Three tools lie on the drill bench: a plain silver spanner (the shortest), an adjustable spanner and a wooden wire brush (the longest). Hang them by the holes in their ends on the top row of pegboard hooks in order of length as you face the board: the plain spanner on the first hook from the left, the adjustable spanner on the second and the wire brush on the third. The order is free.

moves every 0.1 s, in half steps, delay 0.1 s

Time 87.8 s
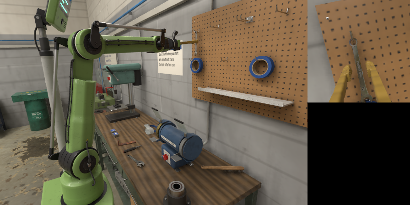C515 R575476579590493543543500410039e423481438

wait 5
R497496499
hold
R496496497
hold
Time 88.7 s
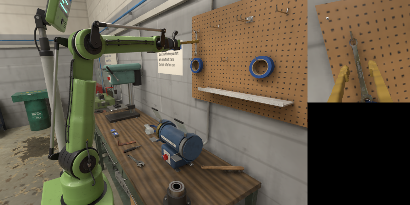C515 R575475579590493543543500410046e423481438

R496496497
R494496496
R477498485503502501500
R457498468507504505500
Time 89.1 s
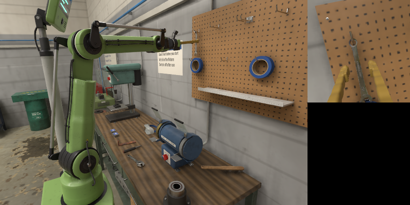C515 R575475579590493542543500410046e423481438

R447502446517510511500
R450512429526516520500
R464524426531520525500
R477532429531522525500
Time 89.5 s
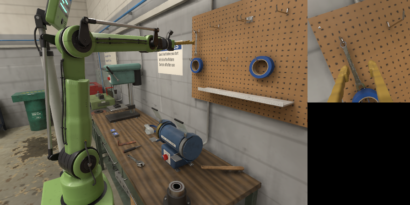C515 R565478566594498534534517408046e415479429

R489540431530522527500
R496546430530522527500
R499550428532524526500
R500556430531524525500
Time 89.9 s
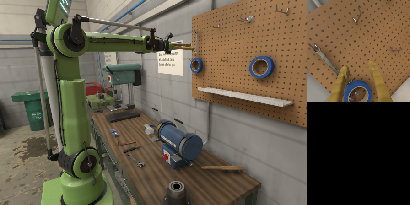C515 R564487552597510520514543411046e411479423

R503562431529524526500
R504566428529526526500
R505570427529526526500
R506574429528526524500
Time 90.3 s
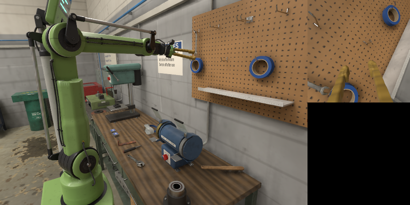C515 R565501537597524507490562423046e409479420

R505576427528528524500
R506578429530528523500
R507580431530528523500
R509580430529530521500
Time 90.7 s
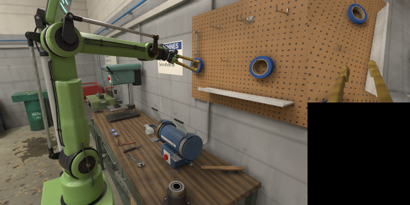C515 R567519522592539496466574442046e408479418

R508584433529530521500
R509586435528530519500
R508584437528532519500
R509586439528532519500
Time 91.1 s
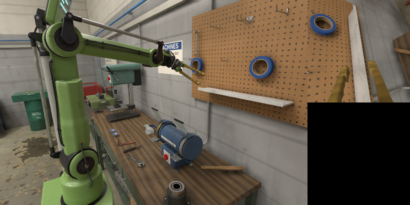C515 R570538508583554487445578468046e408479419

R509586444527532518500
R509586444527532518500
R509588448527532518500
R513588451526534516500
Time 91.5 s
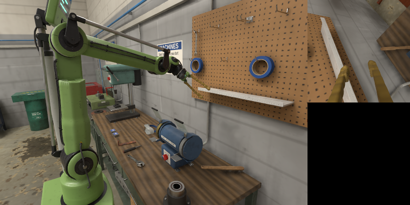C515 R572557496572567482432573499046e412479422

R513588455526534516500
R513588460526534516500
R512588462526534516500
R512586467526534516500
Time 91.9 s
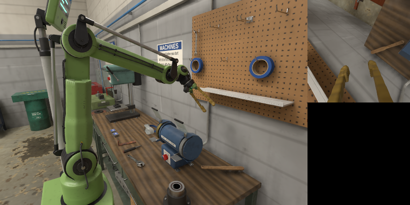C515 R576577487559578479428563530046e420480426

R514586470525536514500
R514586475523536515500
R515584481524534517500
R514584484524534517500
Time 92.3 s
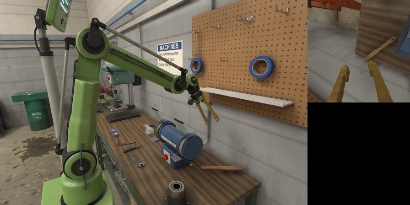C515 R579596481545587481434547558046e431482431

R513584486523536518500
R514584493523536518500
R513582500523536518500
R513580503521536519500
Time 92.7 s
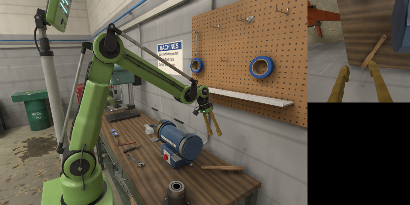C515 R583615479530595487448528581046e446486435

R510578506520534521500
R512576510520534521500
R508572516518534522500
R507570521517534525500
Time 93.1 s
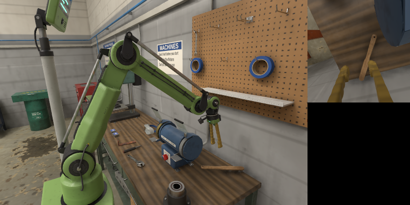C515 R585632481513599495468509594046e461493439

R505570527516532528500
R505568531516532528500
R500566536515532528500
R497564538511528530500
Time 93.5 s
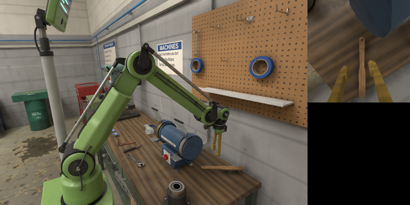C515 R587647488494600506492493599046e477504442

R493554530508520525500
R493542522506512517500
R494522510505506509500
hold
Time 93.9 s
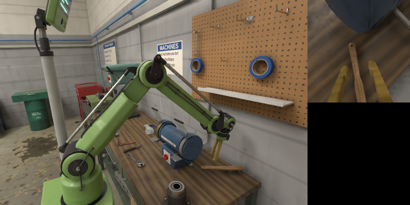C515 R586658494479597513507488599046e490515446

hold
hold
hold
hold
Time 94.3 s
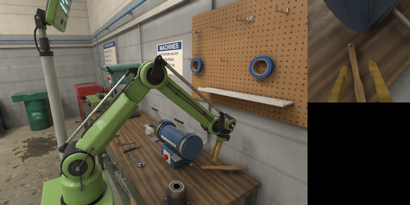C515 R586659494478597514508488599046e491516446

R500498500
hold
hold
hold
R503522492500502500492
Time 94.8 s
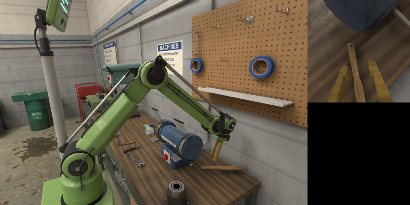C515 R586659494479597514507488599046e491516446

R504548487
R504560487500502500500
R500556491
R497550495
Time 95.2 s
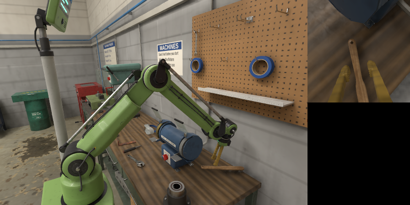C515 R587667492479597514509488599039e495521446

R499544498
R499532498
R499520498
R499508498
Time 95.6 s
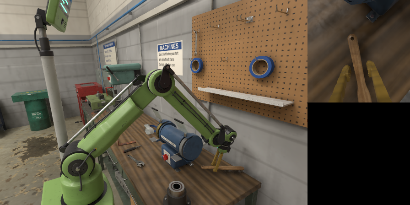C515 R587677492479597514509488599038e499526448

hold
R497498499
hold
hold
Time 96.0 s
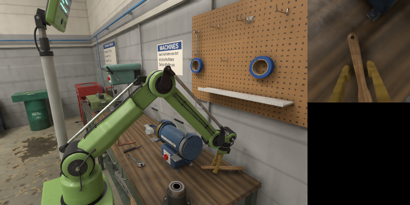C515 R587679492479597514509488599038e500527448

hold
R499496498500500500462
hold
hold
hold
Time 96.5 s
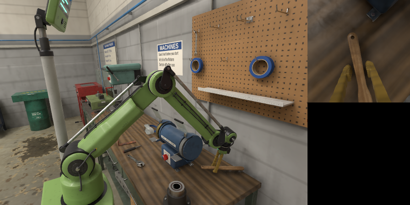C515 R587679492479597514509488599029e500527448

hold
hold
hold
hold
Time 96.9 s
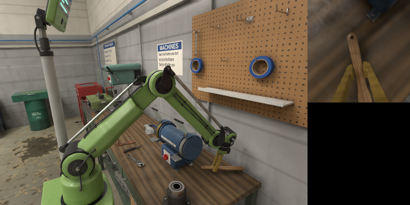C515 R587679492479597514509488599017e500527448

hold
hold
R503484489499502498500
R510468475498504496500
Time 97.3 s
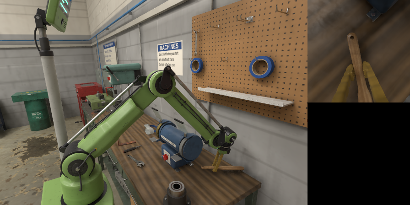C515 R587678492479597514509488599017e500527448

R515442454497512490500
R519422441496518484500
R515408441496524479500
R510404445496530479500
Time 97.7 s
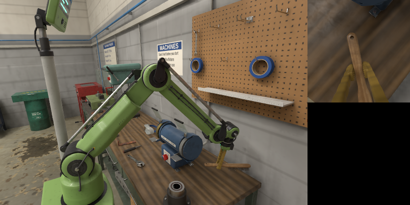C515 R591666482487598513518489598017e494518442

R505398457499532480500
R502394465502532481500
R498390474505534484500
R495390482509534486500
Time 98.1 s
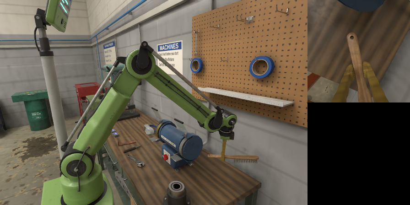C515 R592644473504599514539485591017e478503435

R492390488510532488500
R491388491511532490500
R491388496513532491500
R491390500514532493500
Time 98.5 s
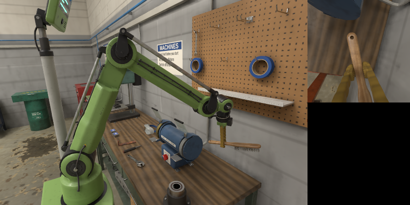C515 R591621471515597519558476577017e461492429

R490390503515532494500
R489388505516530496500
R489388505517530498500
R490390507517532498500
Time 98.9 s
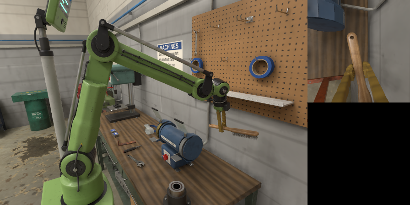C515 R589598472523594525574466559017e445485425

R489390510517532498500
R488388508518530500500
R488390508518530500500
R491390509518530500500
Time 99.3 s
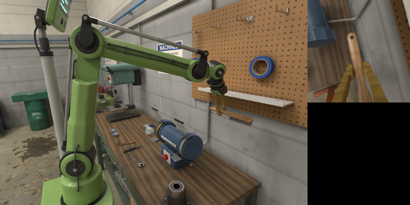C515 R587574474529591531585461535017e432481422

R489390510519532502500
R489390510519532502500
R491390509519532502500
R491388509518532504500
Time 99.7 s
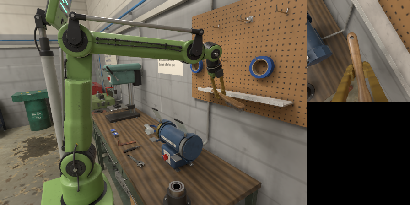C515 R585551476535587535591460509017e422480420

R493390508518530504500
R496390506520532503500
R494392505519532502500
R495392503519532502500
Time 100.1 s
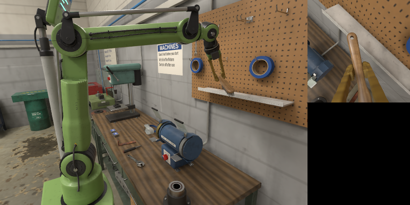C515 R585528478540584537592464482017e417479419

R497392504518532504500
R499394503518532504500
R501396502519534502500
R502396499518534500500
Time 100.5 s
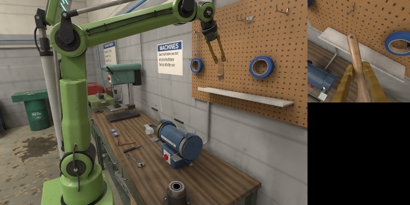C515 R584505479546580537585471456017e416479419

R505396497518532500500
R508396498518532500500
R512396498517534498500
R517396498516534496500
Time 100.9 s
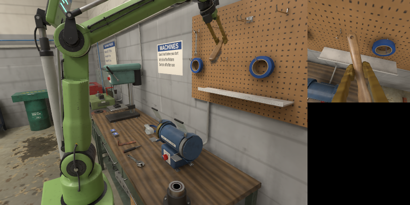C515 R586483479554576535572480433017e418479420

R532400501515532494500
R542408503512528494500
R535442507509516495500
R519476506503506496500
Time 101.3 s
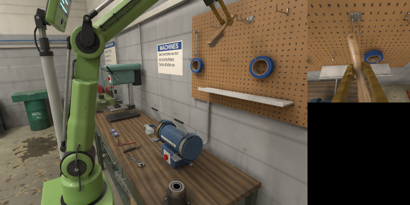C515 R593463480563572529555486418017e431481424

R504492500
hold
hold
R499498498
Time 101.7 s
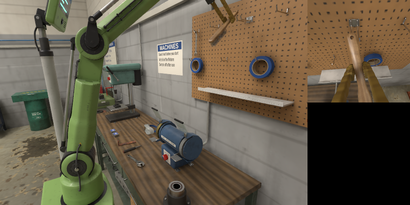C515 R595462481564571529554486417017e434482425

hold
R500500504499500503500
R505504509498500505500
R504504507
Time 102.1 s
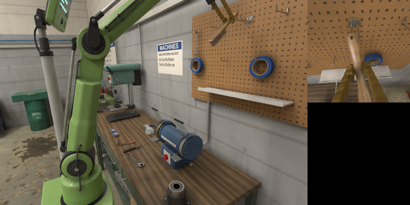C515 R596462482563572529554486417017e436482426

R501504502499500503500
R497502499
R503506501
R505510502
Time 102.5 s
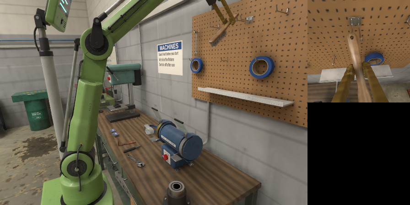C515 R597464483562573529554486417017e438483427

R503510501
R501510502
R504510503
R503508501501500497500
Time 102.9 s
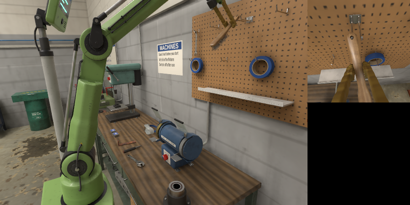C515 R598467484562573529554486417017e437483426

R503506501504500494500
hold
hold
hold
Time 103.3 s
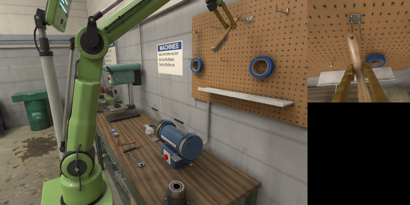C515 R599469484564571530554486417017e434482425

hold
R500500500503500496500
R503502501505500493500
R504502503506500490500
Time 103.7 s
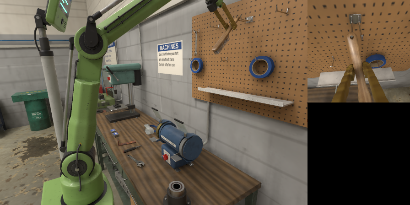C515 R599469484566569531554486417017e433482425

R505504502508500489500
R506504504507500487500
R506502504507500487500
R506504504509500486500
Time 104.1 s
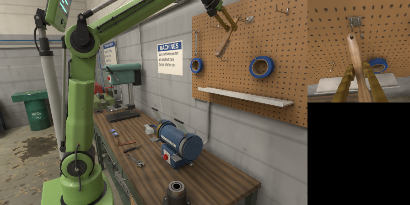C515 R601471485571561534552486416016e426480423

R507504505509500486500
R510506506507500487500
R513508507509500486500
R515510508509500486500
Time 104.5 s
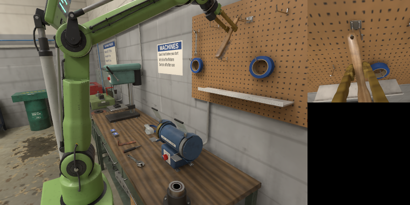C515 R601471486577552538551486415016e420479421

R519514511508500489500
R523516510508500489500
R527518513507500487500
R531520516507502487500
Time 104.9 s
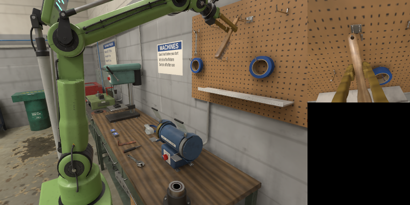C515 R601471486581541542550488414016e417479420

R536522517507502487500
R540524520508500489500
R543526523509500491500
R548528527509502491500
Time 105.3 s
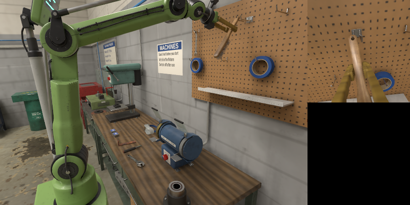C515 R601471486585530544549489413016e419479421

R550528528509502491500
R553528529509502491500
R554528531507502492500
R549524529505502493500
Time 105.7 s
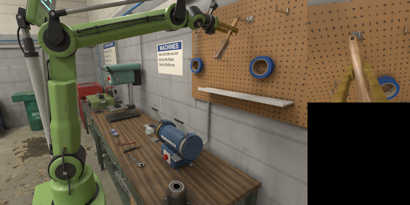C515 R604472488587518545547491412016e421479421

R547520525506502495500
R549522529506502495500
R551522530506502495500
R549520529504500495500
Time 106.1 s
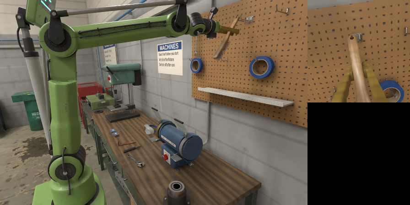C515 R606473490589510545546493411015e422480422

R549518529504502495500
R553518533506502495500
R558520538504500495500
R544512529504500495500
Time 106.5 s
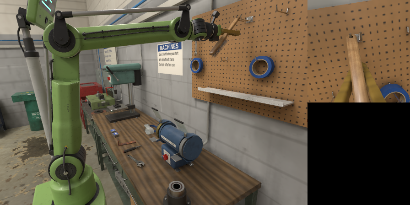C515 R612475493589504545545495411000e425480423

R499492503504500495500
hold
hold
R466478482
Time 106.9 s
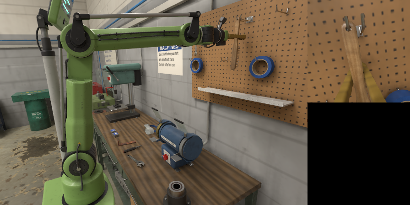C515 R617477496589501545545495411000e421479422

hold
R533516517
R528514515
hold
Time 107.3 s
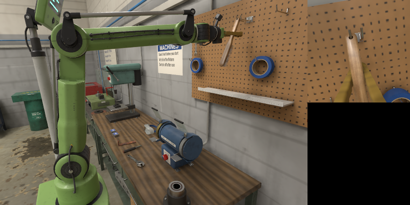C515 R616476495589501545545495411000e424480423

R492496497500500500534
hold
R450472472
hold
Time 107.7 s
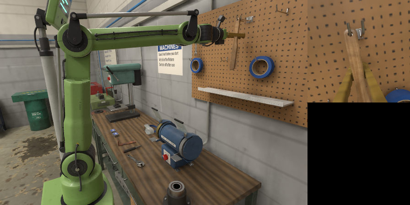C515 R616476496589502545545495411012e420479421

hold
hold
hold
hold
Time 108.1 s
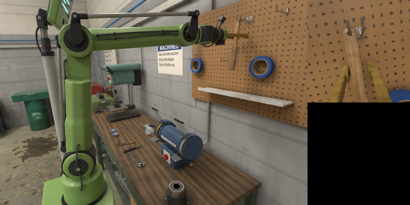C515 R619478497589502545545495411040e420479421

hold
hold
hold
hold
